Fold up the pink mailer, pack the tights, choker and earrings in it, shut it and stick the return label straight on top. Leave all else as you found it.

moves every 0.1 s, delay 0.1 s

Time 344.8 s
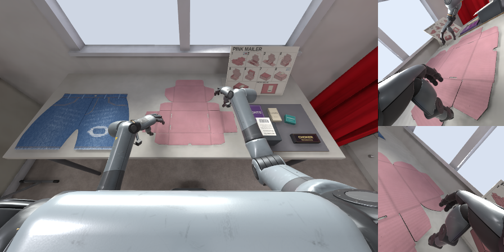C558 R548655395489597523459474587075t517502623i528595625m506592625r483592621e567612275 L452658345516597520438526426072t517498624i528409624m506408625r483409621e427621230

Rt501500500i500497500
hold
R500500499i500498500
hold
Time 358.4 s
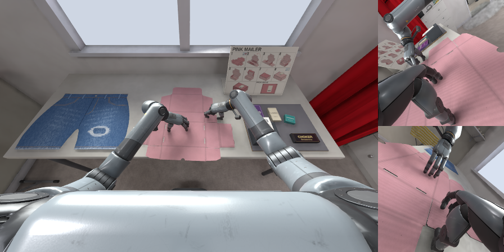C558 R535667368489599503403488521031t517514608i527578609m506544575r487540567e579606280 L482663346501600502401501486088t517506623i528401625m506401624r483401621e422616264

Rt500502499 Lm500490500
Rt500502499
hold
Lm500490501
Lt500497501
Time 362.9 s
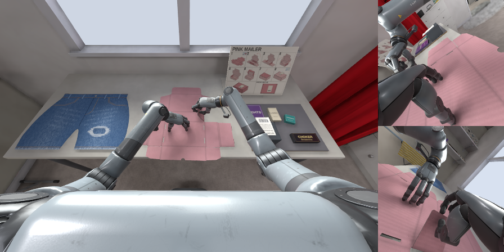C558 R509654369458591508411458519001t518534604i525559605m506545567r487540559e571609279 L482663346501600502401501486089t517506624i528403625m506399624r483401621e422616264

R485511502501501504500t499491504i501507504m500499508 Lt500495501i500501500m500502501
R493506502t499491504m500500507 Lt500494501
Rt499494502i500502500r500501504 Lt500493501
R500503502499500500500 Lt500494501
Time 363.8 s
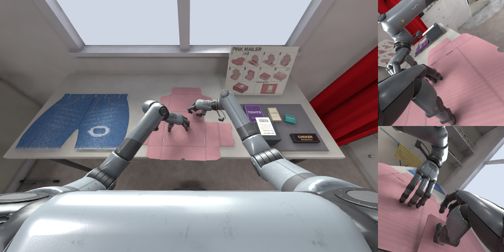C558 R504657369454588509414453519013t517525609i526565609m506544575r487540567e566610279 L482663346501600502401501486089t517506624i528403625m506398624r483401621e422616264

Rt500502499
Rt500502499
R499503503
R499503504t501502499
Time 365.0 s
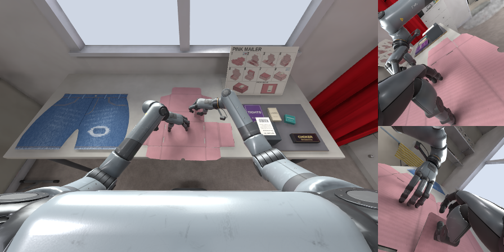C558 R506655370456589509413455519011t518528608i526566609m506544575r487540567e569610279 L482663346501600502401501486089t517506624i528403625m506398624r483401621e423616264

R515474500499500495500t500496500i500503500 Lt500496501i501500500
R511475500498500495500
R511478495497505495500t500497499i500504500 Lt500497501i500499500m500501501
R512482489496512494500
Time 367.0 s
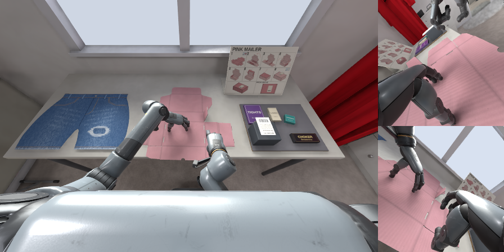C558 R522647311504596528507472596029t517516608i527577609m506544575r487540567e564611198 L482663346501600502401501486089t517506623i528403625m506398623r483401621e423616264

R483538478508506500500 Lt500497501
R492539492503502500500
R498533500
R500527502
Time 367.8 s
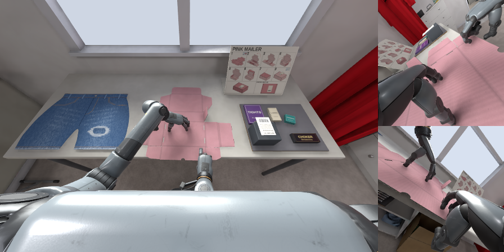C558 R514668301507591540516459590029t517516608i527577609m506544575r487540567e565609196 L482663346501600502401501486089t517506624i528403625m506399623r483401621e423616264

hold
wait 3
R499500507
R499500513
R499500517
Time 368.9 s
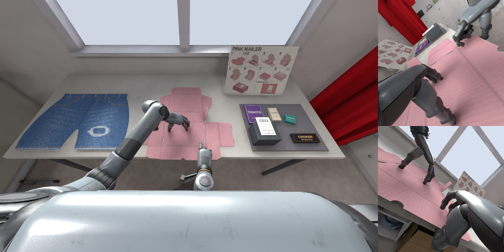C558 R514666308506591540516460590029t517515608i527577609m506544575r487540567e563612199 L482663346501600502401501486089t517507624i528403625m506399623r483401621e422616264

R500482513496500501500i500497500e495502504
R500479517495500501500t501505499i500496499m500500499r500500499e500506512
R500478520495500501500t501511498i499491497m500500497r500500497e502509518
R500482520496500500500t501517496i499487495e499510518 Lt500496501i500500499
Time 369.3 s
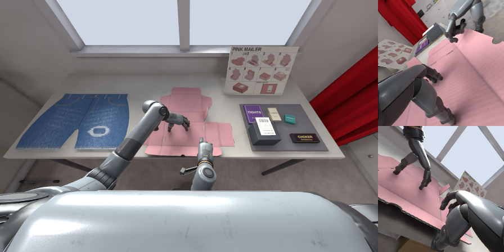C558 R515658312505594534516465592028t517515608i526574608m506544574r487540566e561613201 L482663346501600502401501486089t517506624i528403625m506399624r483401621e423616264

R500487520t501518496i499488496m500500497r500500497e499509519
R500490522500501500500t502515497m500500497r500500497e501509520 L497516498
R500493524502501500500t501509498i500498500m500500497r500500497e504509523 Lt500497500i500499500
R501497526503500499500t501507498m500500497r500500497e504508522
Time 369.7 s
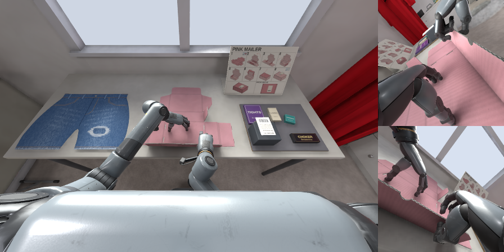C558 R514653320505594533517467593009t517527607i525561604m506544570r487540562e562616209 L482663346501600502401501486089t517507624i528403624m506399623r483401621e423616264

R501502528505500499500t501505498i500501501m500500497r500500497e501507521 Lt500497500
R501508529506500499500t501511497i499493499m500500497
R501514529507500499500t501509497i499494500m500500497r500501497 Lt500498501
R501516525507501499500t499497502i500505504m500499508r500499506
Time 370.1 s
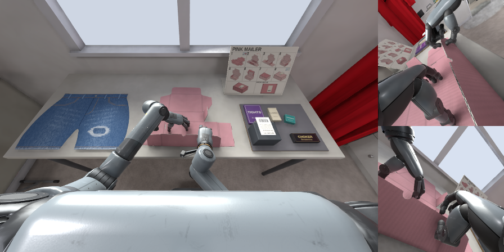C558 R515654331507591540516459590002t518533605i525558605m506544566r487541559e563619217 L482663346501600502401501486090t517507623i528402625m506399623r483401621e423616264

R501516520505501499500t500493504i501508504m500499508r500499506
R501513513503500499500t500492505m500500507
Rt501494505i500502501r500501504
R502510507t501494506 L497516498
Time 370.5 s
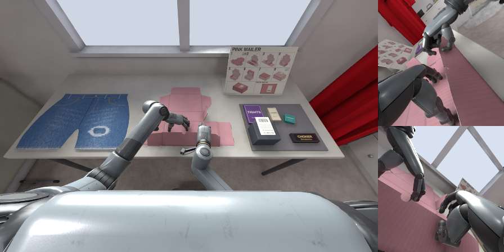C558 R514656337508588547515452587008t516530604i526565609m506543574r487540564e563621223 L482663347501600502401501485090t516507623i528402625m506398623r483401621e423616265

Rt502495506m500500501 L497517498
Rt502495507
hold
Rt502495507
hold
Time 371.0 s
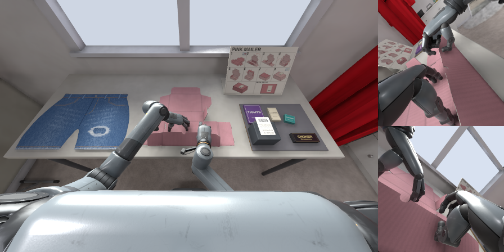C558 R515656337507588547515453587009t517529605i526565609m506544575r487541567e563621223 L482663347501600503401501485090t516507623i528402625m506399623r483401621e423616265

Rt502494507
hold
hold
Rt502494507
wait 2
R500506501497501500500t502492508i500501500
R500499495495501500500t502491508i500502500
R499491490494501500500t501489506e502498493
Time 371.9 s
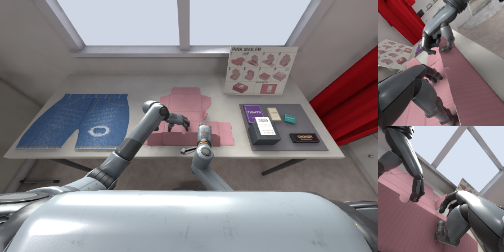C558 R515655336507589546516454587009t518529607i526565609m506544575r487541567e563621222 L482663347501600502401501485090t516507623i528402625m506399623r483401621e423616265

R500484486494500500500t500490504i500502500e505497493
R500479486494500500500t499493500i500503500e502497491
R500476488495500501500t499497500i500502500 L496516498
R500476491496499500500t499497498i500504500
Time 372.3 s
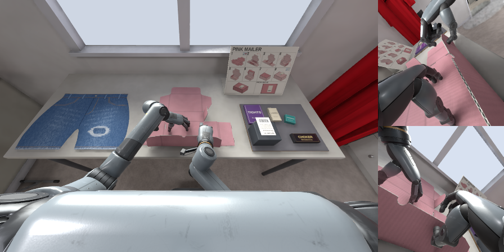C558 R515648329506592538516462591023t519517614i526568609m506544575r487541567e564620218 L483663346501600502401501486090t516507623i528402625m506399623r483401621e423616264

R503478492497497500500t499491502i500498499
R512482492496491500500t499499502i500500498m500500498r500500499
R521487492495484500500t500502502m500500497r500500497
R527490492495479500500t500505499i500502500m500500498r500500498
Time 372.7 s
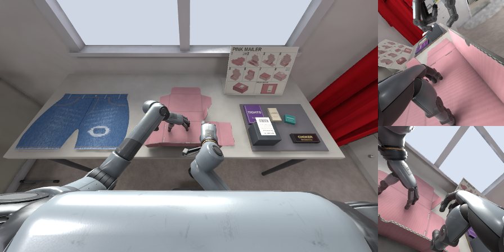C558 R518638324503594533510467594029t517510614i526568608m506544575r487541567e567618214 L483663346501600502401501486090t516507623i528402625m506399623r483401621e423616264

R529492492495476500500t500503496i501506501m500500501r500499500
R526494493495478499500t500501494i501508501m500500502r500500502
R519496495496483500500r500500502
R510498498497491500500t500500497
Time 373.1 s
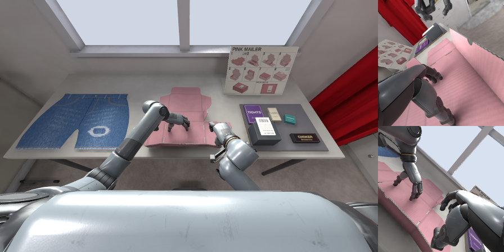C558 R529635319494596526478474594027t518516611i526574608m506544574r487540566e590608213 L482663346501600502401501486090t516507623i528402625m506399623r483401621e422616264

hold
hold
R499502502500500500500
hold
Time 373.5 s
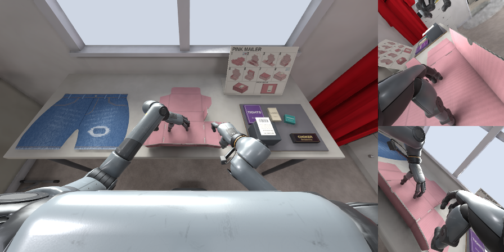C558 R532634318492597523470476592028t518516608i527577609m506544574r487540567e597604213 L483663346501600502401501486090t516507623i528402625m506399623r483401621e423616264

hold
Ri500500501
Rt500498503i500503505m500500504r500500501
Rt499491511i501512513m500503520r500499513
Rt499481514i502522514m500524541r500508537
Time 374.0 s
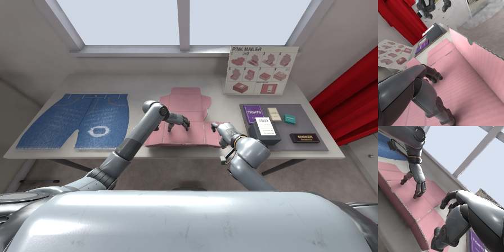C558 R532634318492597523470475592031t517514610i527580613m506543577r487540568e597604213 L483663346501600502401501486090t516508623i528402625m506399623r483401621e423616264

Rt500476510i502523508m500555543r497544552
Rm500553527r495561539
Rm500537508r496550515
Rt500496499i500501500m500517500r498524500
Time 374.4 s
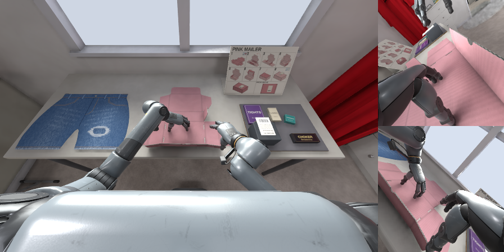C558 R532634318492597523470475592094t517490623i529606624m506595625r484588623e596604213 L483663346501600502401501486091t516508623i528402625m506399623r483401621e423616264

Rr499513498
hold
Rt500501500i500499500m500500499r500503499
R500502503499499501500m500499500
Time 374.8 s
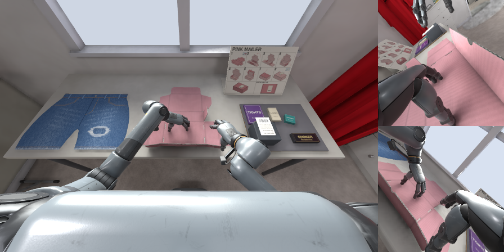C558 R532634318492597523470475592096t517487622i529605624m506606625r482606621e596604213 L483663346501600502401501486091t516508623i528402625m506399623r483401621e423616264

R500503503499498503500t500503501i500499500m500497500r500497500
R500503503499498504500i500501500
R500504502499498504500t500504501i500500499m500495500r500496500
R500504502499498504500t500508502m500499500
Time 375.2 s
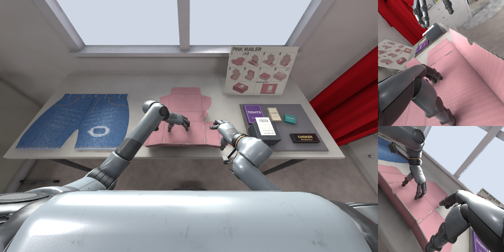C558 R532635318487597522469475592095t517490623i528600625m506603624r482603621e598603213 L483663346501600502401501486091t516508623i528402625m506399623r483401621e423616264

R499504503500498504500t500504500i500501499m500498500r500499500
R499505503500498503500t500503500i500500499m500496500r500497500
R500506503499498503500t500503499i500501498m500495500r500495500
R500506503499498504500i500502498m500495500
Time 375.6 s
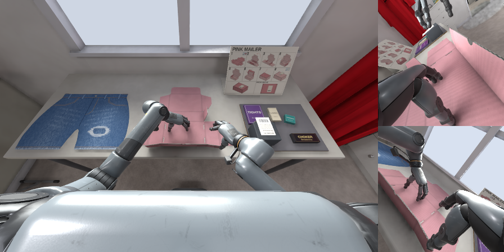C558 R531636318481596521467473591085t517496624i528595627m506599624r483600621e600601213 L483663346501600502401501486091t516508623i528402625m506399623r483401621e423616264

R499507502499498504500t500504500i500497498m500495500r500495500
R499510502499498503500t500510501i500499500r500496500
R500513502499498502500t500504500i500499500m500498500r500499500
R500517502500498502500i500496500m500496500r500496500
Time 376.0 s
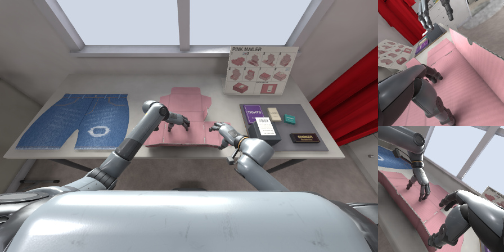C558 R531640318476595520466473590075t517503624i528595625m506594624r483594621e602599213 L483663346501600502401501486091t516508623i528402625m506399623r483401621e423616264

R499522501t500507500i500494500m500497500r500494500
R499528500499500501500t500502500i500500499m500499500r500499500
R500531500t500503500i500497500m500495500r500496500
R500528501i500499500m500499500
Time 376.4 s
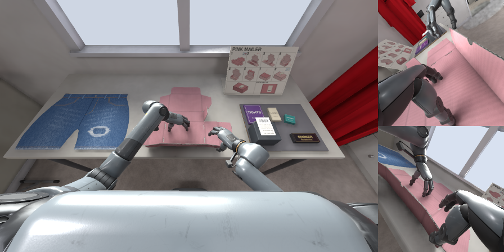C558 R531650318473595519465472590068t517507624i528591625m506591624r484590621e600600212 L483663346501600502401501486091t516508623i528402625m506399623r483401621e423616264

R500520501t500510500i500494501m500497500
R499509501t499500500i500498500
Rt500502500i500498500
R500501502t500495500i500499500m500498500
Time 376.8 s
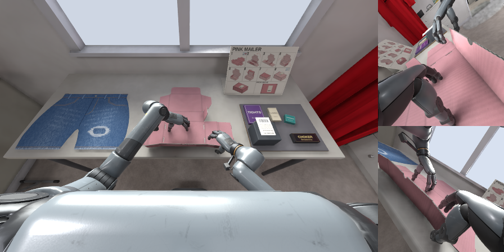C558 R531657317473595519465472590060t517511624i527587625m506588624r484587621e598602212 L483663346501600502401501486091t516508623i528402625m506399623r483401621e423616264

Ri500499500
Rm500499500
R500501503t499500500i500499500m500499500r500498500
R500498509t500504500
R501495517t500501500m500498500
R501492524t500503500i500499500r500498500
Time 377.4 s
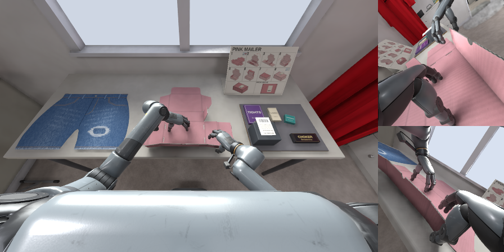C558 R531656320473595519465472590060t517510624i527586625m506586624r484585621e598603213 L483663346501600502401501486091t516508623i528402625m506399623r483401621e423616264

R500491527499499501500t501513499i499493500m500496500r500495500
R495492527496499503500t501523497i499487499m500493499
R489493525494499503500t502526496i499486499m500493499
R484495521492500502500m500495499
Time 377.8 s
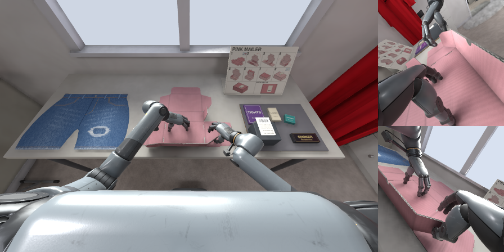C558 R530652330471594515465475590038t517523623i526576625m506580624r484581621e601604225 L482663346501600502401501486091t516508623i528402625m506399623r483401621e422616264

R480498517489502501500t499491502i500501501m500499501r500498500
R478500512488503499500i500504501m500497501r501494500e489511531
R477502508489504496500t499489502i500501500m500499501r500498500e485512528
R478504503489505494500t500498500m500495500r500495500
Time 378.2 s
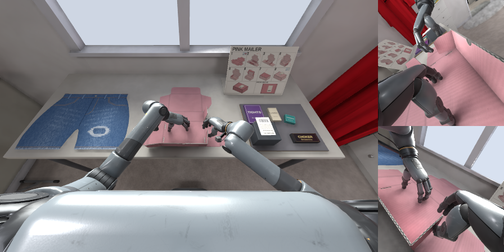C558 R521651335471596501468490594037t516521624i526574625m506576625r485577621e599607239 L483663346501600502401501486091t516508623i528402625m506399623r483401621e423616264

R477505499489506492500t501505499i500496499m500500499r501493500
R477507495491507491500t502515497i499492498m500498499
R477507491492507490500t502520495i499489498m500497499r500495500
R480507489494506491500t503524493i499487497m500494499
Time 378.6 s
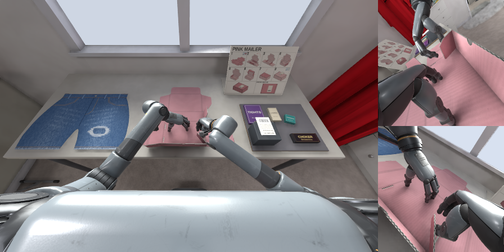C558 R512653332482598489477507597025t517530622i525567623m506574624r485570621e590613248 L483663346501600502401501486091t516508623i528402625m506399623r483401621e422616264

R484507489496505492500t503522491i499487496m500492498r500498500
R491504494498503495500t502515494i499490497m500492498
R496502500t498478507i501510503m500499502
R499502502t499471509
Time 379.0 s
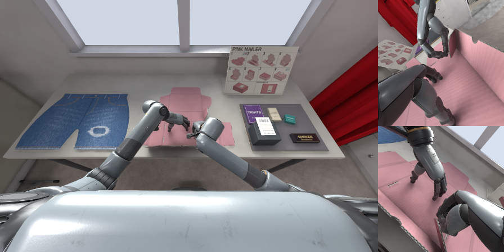C558 R507654328491598485484514598000t518548616i525558622m506565622r486568621e582616251 L483663346501600502401501486091t516508623i528402625m506399623r483401621e423616264

Rt499469507
Rt500480502i500503501
Rt500488501
Rt500495500
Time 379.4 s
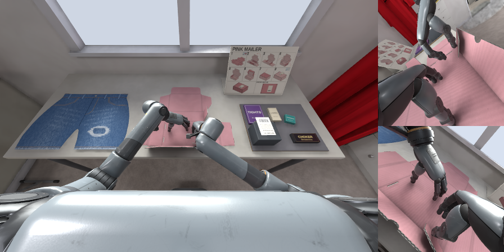C558 R507655328491598485483514598034t517517624i525568624m506567625r486568621e582616251 L483663346501600502401501486091t516508623i528402625m506399623r483401621e423616264

Rt500499500
Rt500503500
Rt500505500
Rt500507500
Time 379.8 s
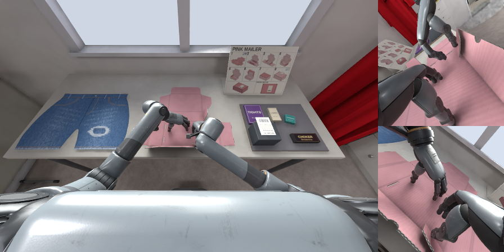C558 R507654328491598485483514598035t517516625i525568625m506567625r486568621e582616251 L483663346501600502401501486091t516508623i528402625m506399623r483401621e423616264

R500503502t500507500
Rt500507499
Rt500505499
Rt500504499
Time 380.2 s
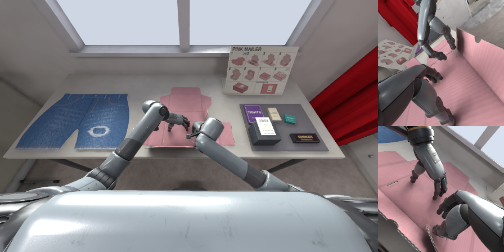C558 R507655328491598485483514598026t517525624i525568625m506567625r486568621e582616251 L483663346501600502401501486091t516508623i528402625m506399623r483401621e423616264

hold
R500500502t500499500i500502500m500502500r500502500
R503497505501499501500
R507493509503497503500t500496500i500502500m500503500r500502500
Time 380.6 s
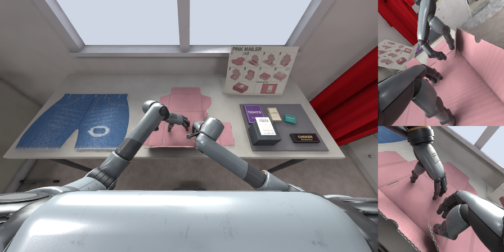C558 R507654328491598485483513598025t516527623i525568625m506568625r485569621e582616251 L483663346501600502401501486091t516508623i528402625m506399623r483401621e423616264

R511489513504496504500t501494500i500503500m500503500r500503500
R511486514505496505500i500502500m500502500r500502500
R509481513504496504500t500494500i500504500m500504500r500504500
R506476511503497503500t500498500i500502500m500502500
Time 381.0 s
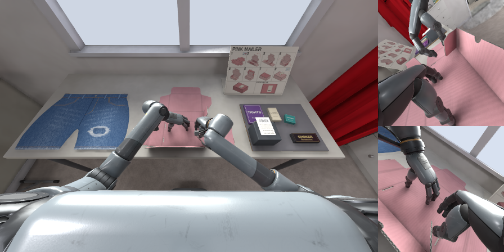C558 R511649333485599491477505597033t517522623i526571625m506571625r485572621e587614250 L482663346501600502401501486091t516508623i528402625m506399623r483401621e422616264

R503471509t500496500i500505500m500505500r500505500
R503469507500499500500t500498500i500502500m500502500r500502500
R514473503503495499500t500496500i500504500m500504500r500504500
R528481499508490498500m500503500
